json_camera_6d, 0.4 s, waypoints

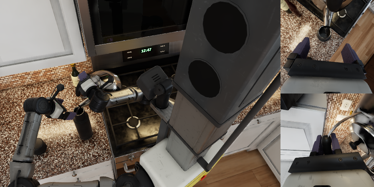R -267 -78 1074, -51 -66 55, 28 47 83, 24. L -355 75 1082, 40 14 90, 71 58 -41, 94. Camera 1271, 4 -60 -80
{"right": {"position": [-0.267, -0.078, 1.074], "rotation": [0.811, -0.582, 0.057, 0.281, 0.473, 0.835], "gripper": 0.024}, "left": {"position": [-0.355, 0.075, 1.082], "rotation": [0.578, -0.805, -0.132, 0.709, 0.576, -0.407], "gripper": 0.094}}

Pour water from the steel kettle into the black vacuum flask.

{"right": {"position": [-0.265, -0.082, 1.075], "rotation": [0.808, -0.587, 0.045, 0.290, 0.464, 0.837], "gripper": 0.000}, "left": {"position": [-0.356, 0.074, 1.082], "rotation": [0.579, -0.805, -0.132, 0.709, 0.577, -0.406], "gripper": 0.094}}
